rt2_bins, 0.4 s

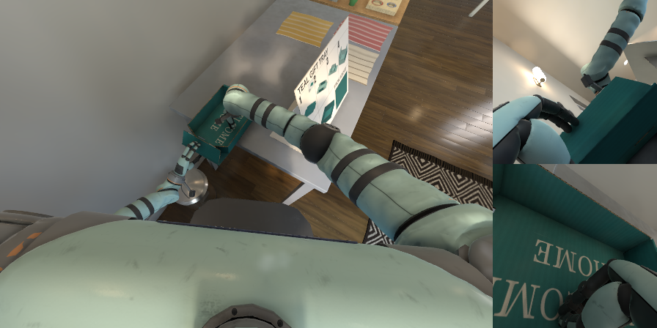R 505 116 812, -21 -12 -97, 83 50 -24, 0, tips 10 29 104, 18 35 103, 4 38 103. L 366 228 827, 87 -43 -25, -22 12 -97, 60, tips 12 -4 105, 18 -75 105, 4 -76 105. Base. Head 6 63. Camera 89 8 1400, 39 4 -92, 10 -100 -1

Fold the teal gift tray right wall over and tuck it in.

0 128 128 128 128 128 128 255 128 128 128 128 128 128 128 128 128 131 126 125 128 127 128 66 128 128 128 128 128 128 128 128 128 128 128 128 128 128
